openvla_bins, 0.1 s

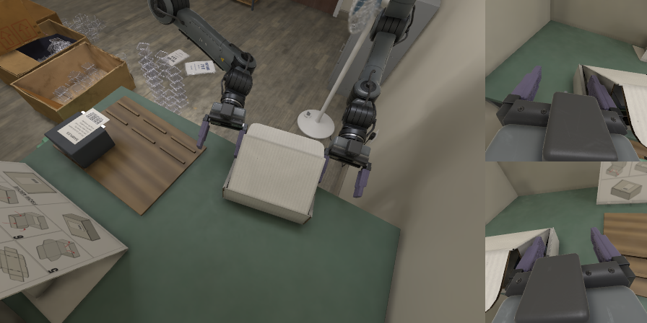R -66 -35 608, -26 93 -26, -97 -25 7, 92. L 248 62 582, -36 90 -24, -93 -35 11, 93. Base. Camera 1457, 8 -52 -85

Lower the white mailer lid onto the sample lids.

128 128 130 128 128 128 255 128 128 129 128 128 128 255 128 128 128
